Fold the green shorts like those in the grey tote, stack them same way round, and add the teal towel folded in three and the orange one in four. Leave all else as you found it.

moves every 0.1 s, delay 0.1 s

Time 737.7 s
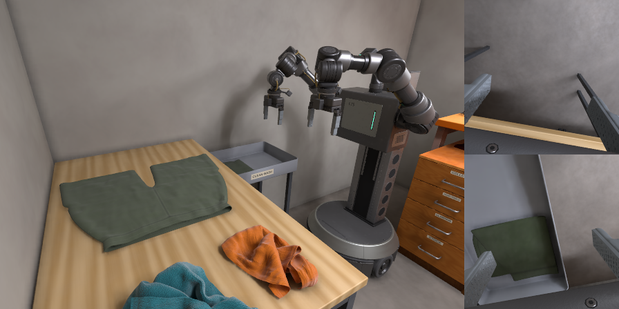C522 R553592580500600500548500412110e581516637 L586576490500600500548500412110e647517510

hold
B502500504
B507500515
B513500531
R499501497 L500501497 B520501547
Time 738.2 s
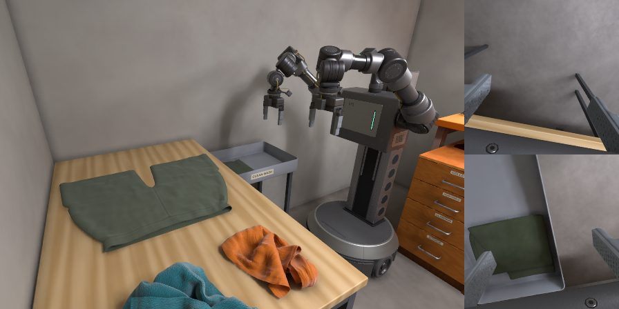C522 R552592576500600499550500414110e579516635 L588575487500600500551500414110e647517508

R500501496 L501502496 B525501558
B529502566
R501500498 B531502570
L501499500 B532502573
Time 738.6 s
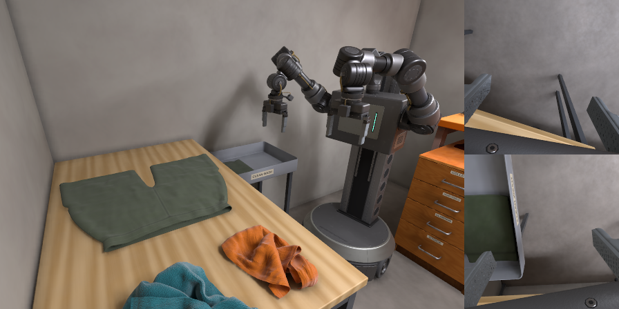C522 R550592539500600500567500426110e564517600 L603576459500600500567500426110e658517491

L501500499 B532502571
B529502566
B525501557
R500498502 B520501545
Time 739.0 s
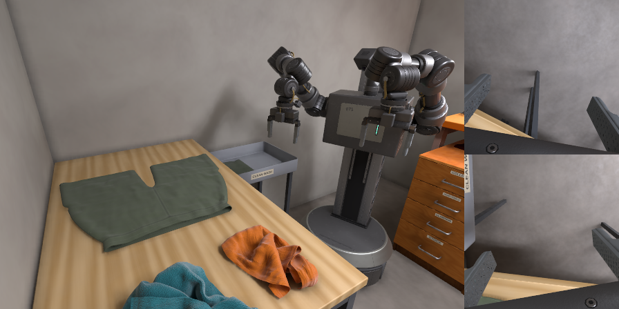C522 R555593503500600500580500440110e557517567 L623576435500600500580500440110e670517478

L499498503 B514501531
R499499503 B507500516
R499500503 L498499502 B504500502
B509500493
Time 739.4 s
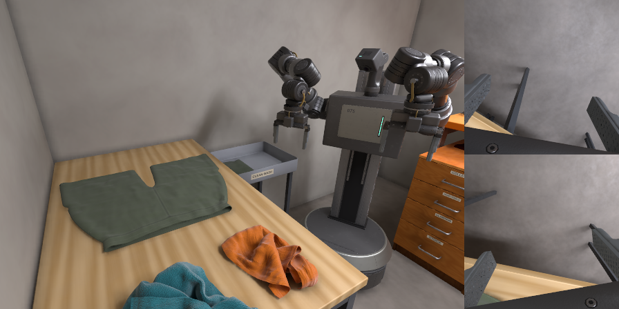C522 R557592494500600500583500445110e556517557 L629576429500600500584500445110e673517475

B519500488
B529500483
B537500478
R499501499 L498501499 B545499473
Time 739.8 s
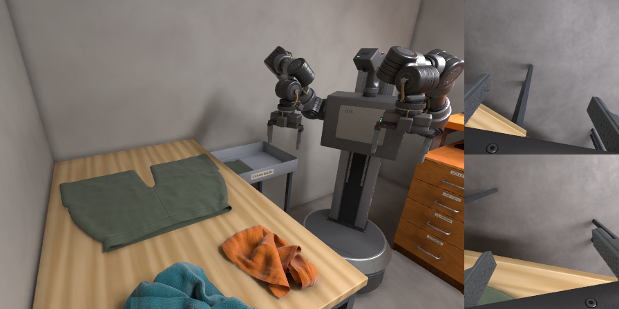C522 R547592490500600500581500441110e548517553 L616576423500600500581500442110e662517466

B552499468
R498500501 B559498466
B563498464
B567498462
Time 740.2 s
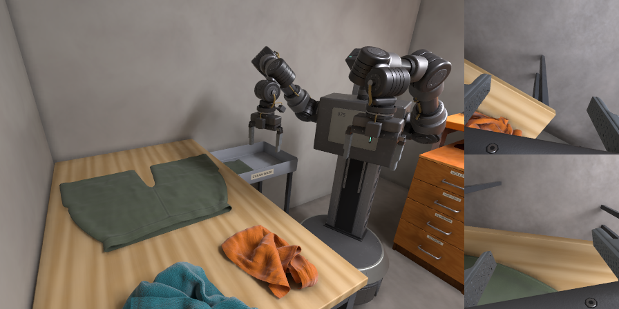C522 R524592484500600500574500433110e532516547 L586576410500600500575500434110e636517449

B570498460
B572497458
L499500501 B572497458
B570497460
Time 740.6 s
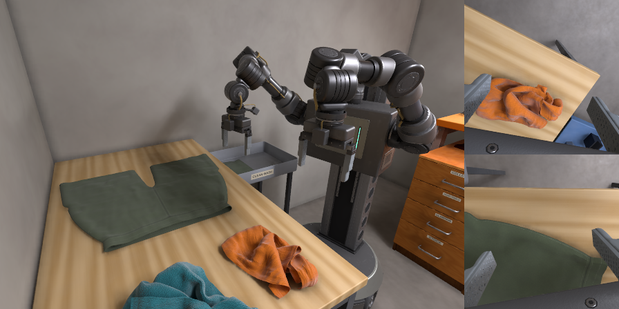C522 R496592479500600500566500425110e511516541 L548576398500600500566500425110e603517431

B568498462
B563498464
B559498467
B555498468
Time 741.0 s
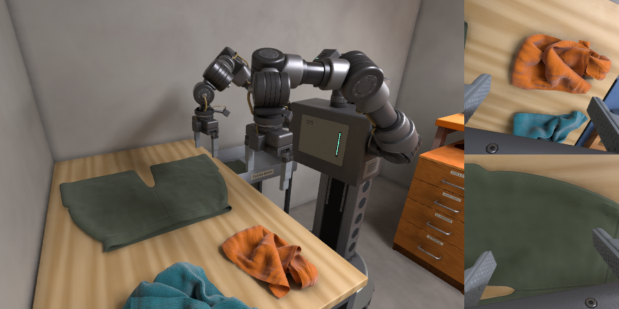C522 R469592477500600500557500418110e491516537 L513576391500600500558500418110e571517418

B547498473
B538499478
L503498501 B531499484
R503498500 L504498500 B522499489
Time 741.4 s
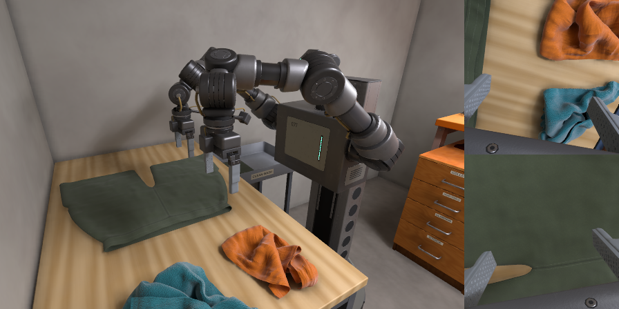C522 R454593478500600500552500415110e481517536 L491576389500600500552500415110e553517413

B513499493
hold
hold
hold
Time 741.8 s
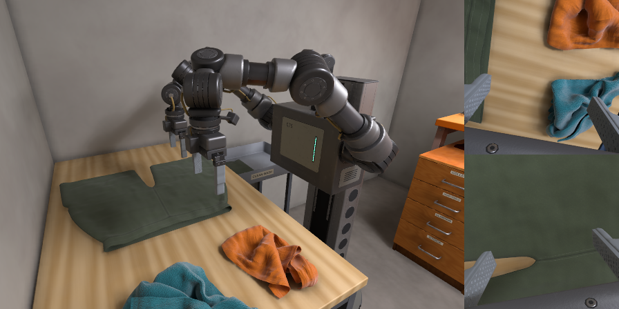C522 R449592478500600500550500414110e476517535 L486576389500600500551500414110e546517410

hold
hold
hold
hold
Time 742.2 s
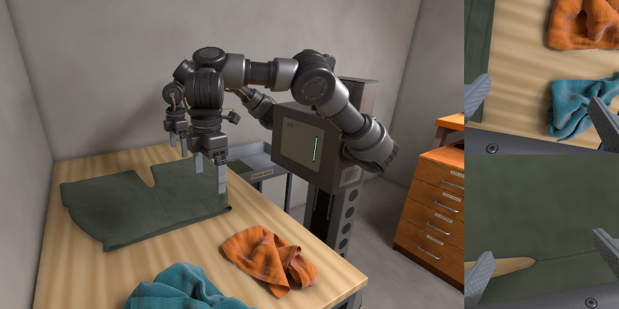C522 R450592478500600500550500414110e476517535 L486576389500600500551500414110e546517410

hold
R500499500 L500499500 B500500500
R500495500e500495500 L500495500e500495500
R500488500e500487500 L500487500e500487500
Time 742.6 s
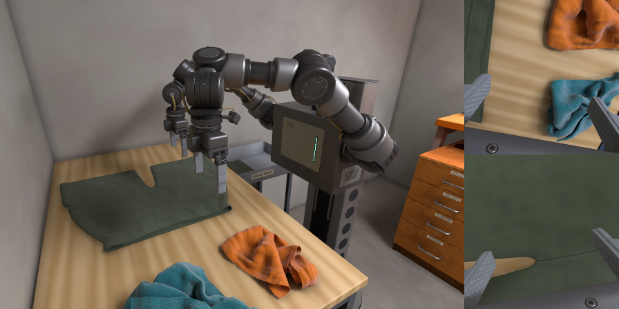C522 R450592478500600500550500414110e476516535 L486576389500600500551500414110e546517410

R501479500e500480500 L501479500e500480500
R501473500e501476499 L501473500e499477504
R500472500e502475499 L500472501e498476506
R500474500e502475499 L499473500e498476505
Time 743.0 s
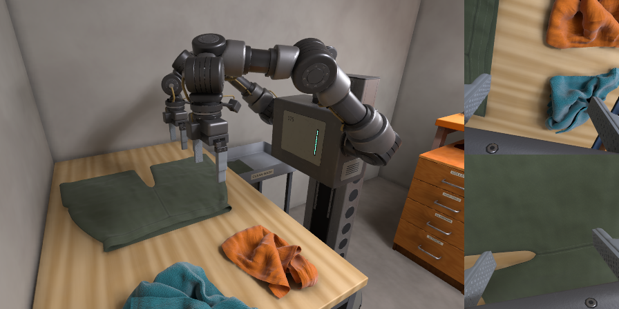C522 R450582478500600500550500414110e477507535 L486565389500600500551500414110e546508411

R500477501e500477500 L500477500e500477501
R500478500e500478500 L500478499e500478500
R500479500e499479500 L500479500e500478499
R500478500e500478500 L500477500e500478500
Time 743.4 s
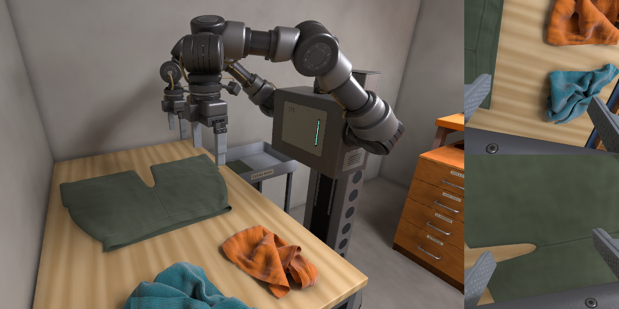C522 R450574478500600500550500414110e477500535 L486557389500600500551500414110e546501412

R500477500e500477500 L500477500e500477500
R500477500e500477500 L500477500e500477500
R501478500e499478500 L501478500e500478499
R501481500e498479501 L501481500e501478496
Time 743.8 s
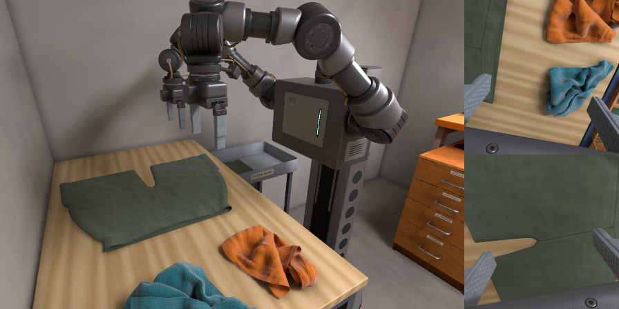C522 R450564478500600500550500414110e477489535 L486547389500600500551500414110e545490412

R500485500e497482501 L500486500e502480492
L500493500
hold
hold
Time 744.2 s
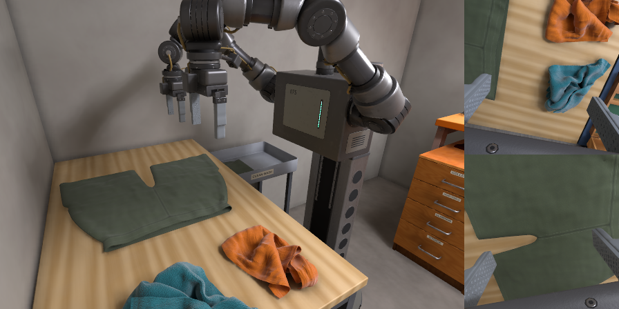C522 R450560478500600500550500414110e476484535 L486543389500600500551500414110e546485410

hold
hold
hold
B503500500
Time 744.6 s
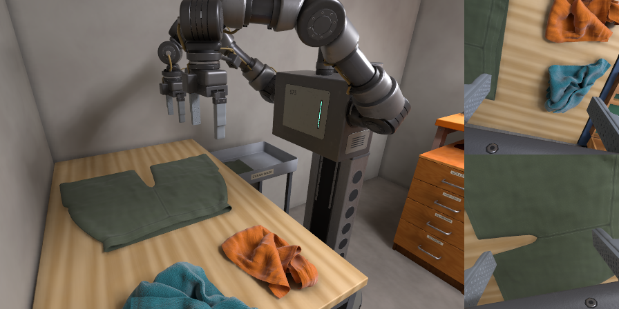C522 R450560478500600500550500414110e476484535 L486543389500600500551500414110e546485410

B511500499
L499500500 B524500499
B537500499
B549500500
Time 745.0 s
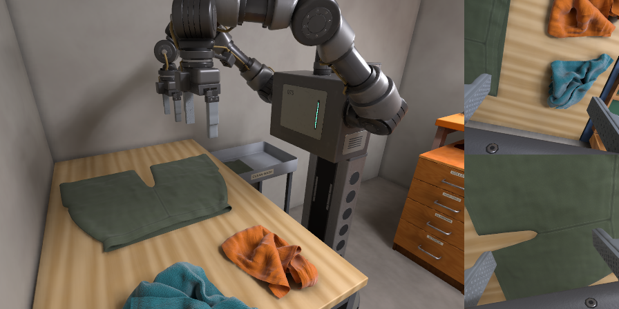C522 R445559476499600499550500413110e472484534 L481542387500600500550500414110e541485408

B557500499
B561500499
B563500498
B562500497
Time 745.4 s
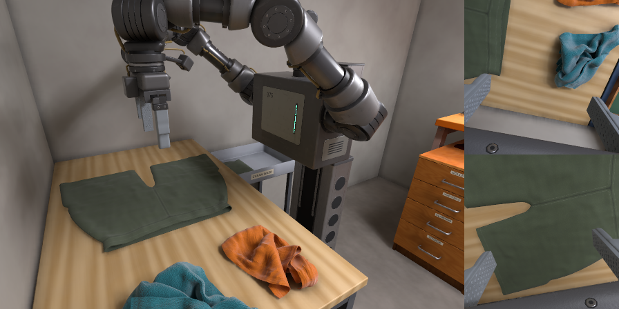C522 R423560464500600500549500413110e453484523 L458543374500600500550500413110e521485397

B557500497
B549500497
B538500498
B526500498
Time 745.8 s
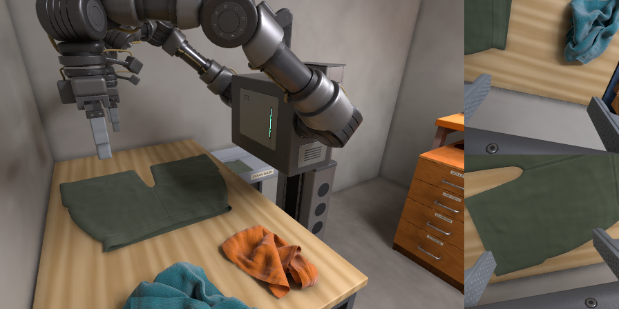C522 R400560453500600500549500413110e429484510 L435544363501600500549500413110e496485383

B512500499
hold
hold
hold
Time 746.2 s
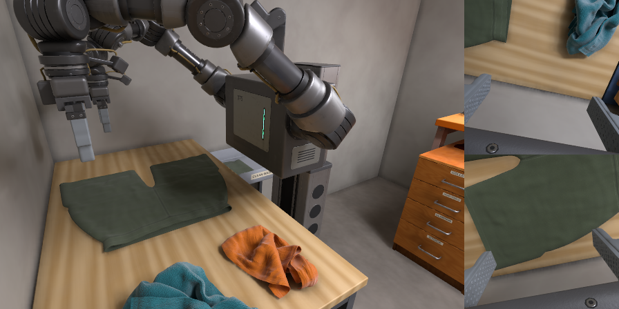C522 R398560452500600500549500413110e426484508 L433543362500600500549500413110e493485382

hold
hold
hold
hold
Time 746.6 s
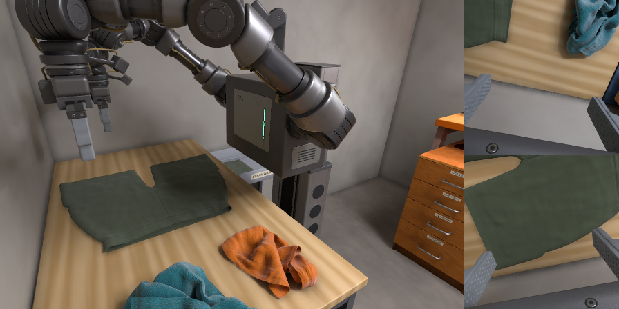C522 R398560452500600500549500413110e426484509 L433543362500600500549500413110e493485382

R492507503499497501496 L499510504500503501496
R482516506497494502491 L495521508500507502491e510500478
R475522508496491503500 L492528510500509503500e512499475
R474523508496491503493 L491528512499509504494e511501478
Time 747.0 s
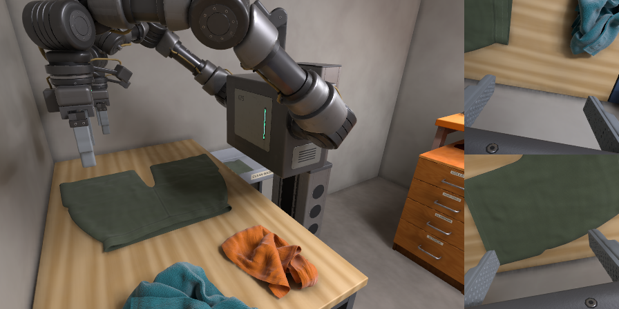C522 R393565454498600497555498416101e423487512 L431550364498600500542501409101e496485376

R473523509495490504500 L492529514500510504500
R472524510495490504494 L492530514500510504494
R471525509495490504500e483523518 L492532514500510504500
R470526509495489504494e481528518 L491534514500511504494
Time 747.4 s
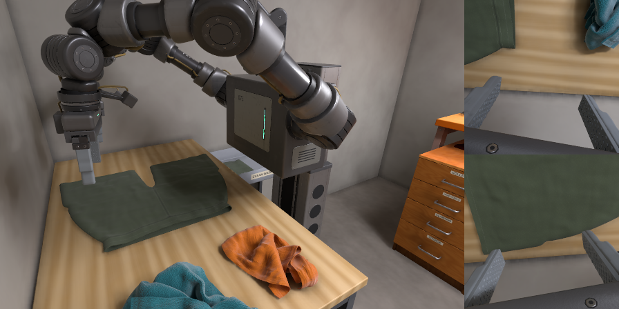C522 R383573457494599491564497424089e419492517 L428561369494600500531502405089e497488370

R469526510495489504500 L490535514500511504500
R469526511495489504494 L491535515500511504494
R469527510495489505500e487528516 L491535516499512504500
R470527510494489505494e487529516 L491535515499512504494
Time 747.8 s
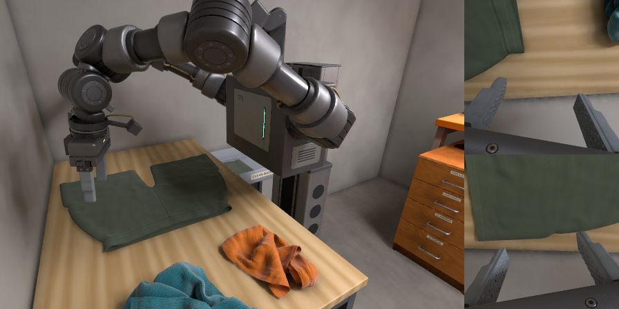C522 R369585462491598482577496436077e411505524 L424576376488599501514502401077e494496363

R469527510494489504500e489527514 L491536515500512504500
R469526510495489504494e492523510 L491535514500511504494
R470526509495489504500e492526509 L492534514500511504500
R471526509495489505495e491530508 L492534514500511504494
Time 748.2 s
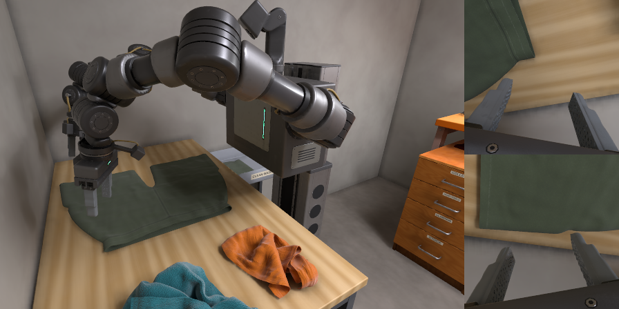C522 R357596466489596473586496449065e407516529 L421591382483598503498502400065e490504362

R471525510495490504500e493526506 L491533514500511504500
R472525510495490504495 L491532515500510504495
R473523509495491504500 L492530514499510504500
R475522508495491504495 L493529512499509504496e491517503
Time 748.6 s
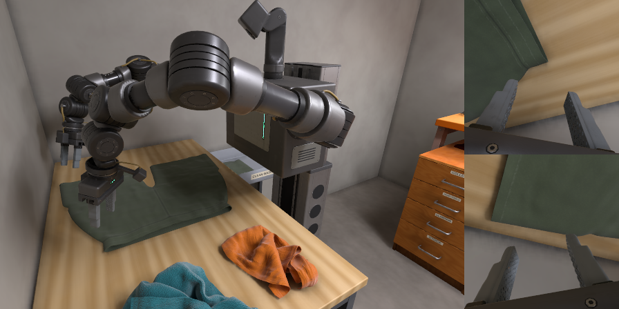C522 R345606470488593465593498462055e405526529 L417604388478597505483501401054e486512362

R477520507496491504500 L494528511500509503500e491516504
R479518507497492503500 L494524511500508503500
R487511504498495502500 L496516507500505502500
R495505501
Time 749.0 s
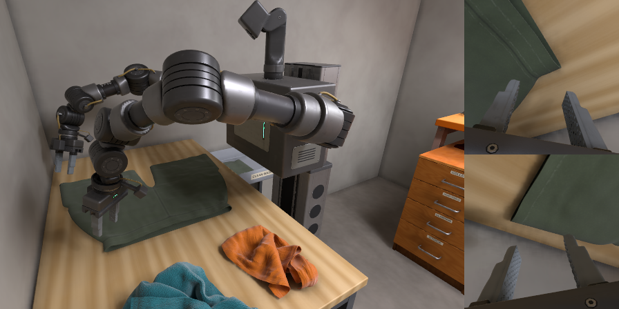C522 R337614472489591460596500473050e403534526 L415614392475597507473500404050e483518363

hold
hold
hold
hold
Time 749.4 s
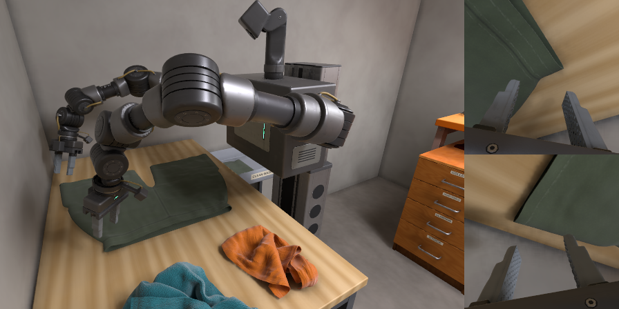C522 R337614472488591459596500473050e403534526 L415614392475597507473500404050e483518363

R500507499 L500507502
R501514497 L501514504
R501521496 L501521505
R501523495 L501523505
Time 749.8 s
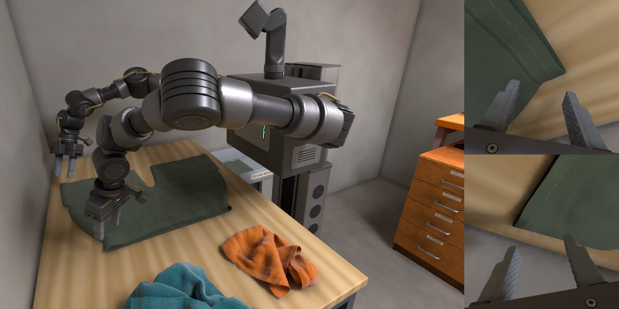C522 R337618472488591460596500472050e403537525 L415618393475597507473500404050e481521363

R501522495500501500500 L501523505500501500500
R501518496 L501519505
R501510498 L501511503
R501504499
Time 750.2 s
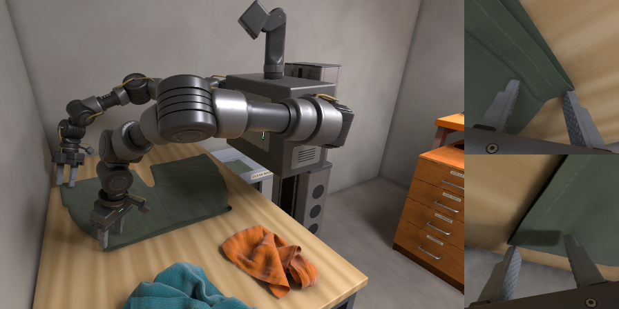C522 R338626470488591460596500472050e402542524 L415626395475597507472500404050e480527364

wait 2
L500500500
R500500500
R500501500 L500502500
R500503500 L500503500
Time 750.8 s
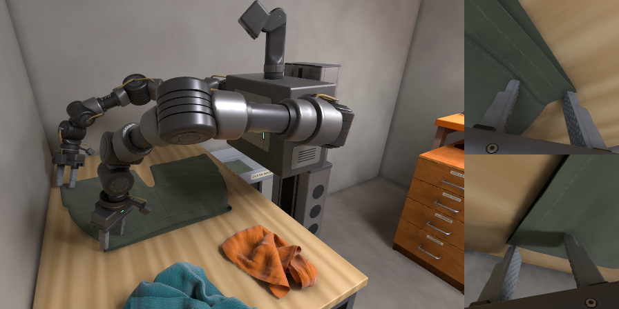C522 R338626470488591460596500472050e402542524 L415626395475597507472500404050e480527364

R500504500 L500503500
R500504500 L500503500
R500503500
R500503500 L500502500
